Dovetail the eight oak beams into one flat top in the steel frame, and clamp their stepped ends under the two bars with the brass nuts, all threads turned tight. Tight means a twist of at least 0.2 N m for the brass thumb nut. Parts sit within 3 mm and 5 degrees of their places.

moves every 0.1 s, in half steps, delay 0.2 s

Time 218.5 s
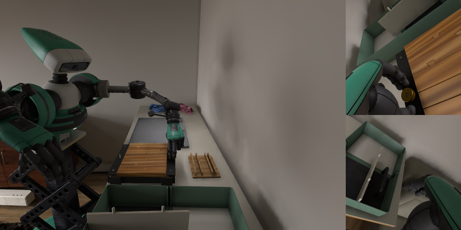C518 R427571353499600501598501482096t515488623i521606624m504606625r487607622l472604602e352587373 L499620462500600499489501599037t515479624i524427626m507427625r490459564l478460558e449562554

Lr500501501
hold
hold
L499472509l501501501
L502450525
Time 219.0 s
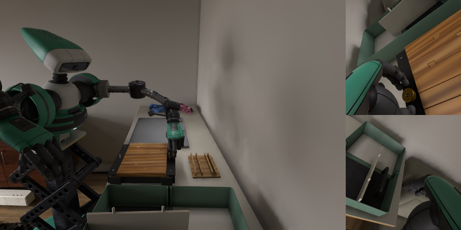C518 R427571353499600501598501482096t515488623i521606624m504606625r487607622l472604602e352587373 L499619462500600499489501599036t515479624i524427626m506428625r490460566l478460559e449562554

L507450567500502500500e492476555
L509472608500506500500e486486582
L512484632500506500500e481498592
L512494639501506502500e477506587
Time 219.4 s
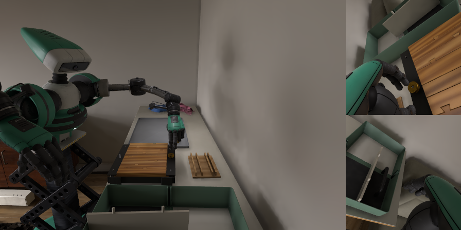C518 R426571352499600501598501482096t515488623i521606624m504606625r487607622l472604602e352587373 L500611472501600499490501599036t515479624i524427626m506428625r490460566l479461560e448558559

L512498639501506502500e473508580
L512500637503506501500e468508573
L512502637503506501500e466508565
L511506635501506502500e467508556
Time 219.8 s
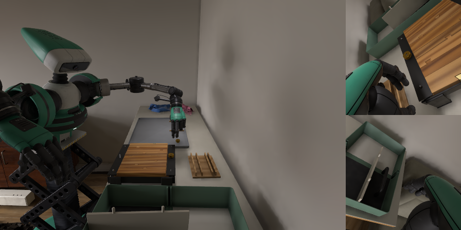C518 R427571353499600501598501482096t515488623i521606624m504606625r487607622l472604602e352587373 L503610500501600499494501600036t515479624i524427626m506428625r490460566l479461560e443559579

L512524632501506502500e474514544
L514548624503506501500e479522532
L511576608503506501500e484530522
L509590589e491532511
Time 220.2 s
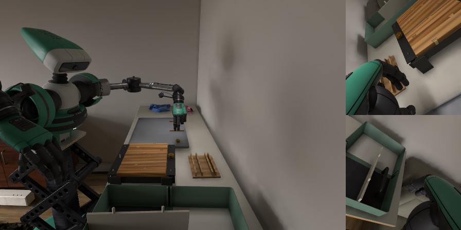C518 R426571353499600501598501482096t515488623i521606624m504606625r487607622l472604602e352587373 L506613528500600500498500600036t515479624i524427626m506428625r490460566l479461560e436561591

L507584569501502502500
L505562549500502500500
L502534525
L501510508
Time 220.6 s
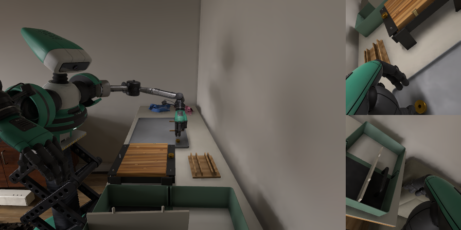C518 R427571353499600501598501482096t515488623i521606624m504606625r487607622l472604602e352587373 L508630546499600500501500600036t515479624i524427626m506428625r490460566l479461560e434567594

hold
hold
L498516501
L497534503
L499540503
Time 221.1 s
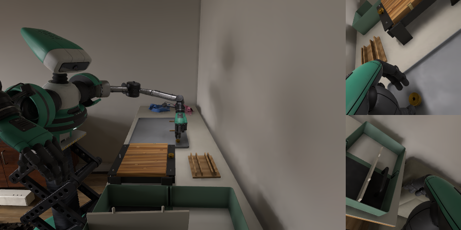C518 R427571353499600501598501482096t515488623i521606624m504606625r487607622l472604602e352587373 L508633548500600500501500600036t515479624i524427626m506428625r490460566l479461560e434570594

L500532500
L500520500
hold
hold
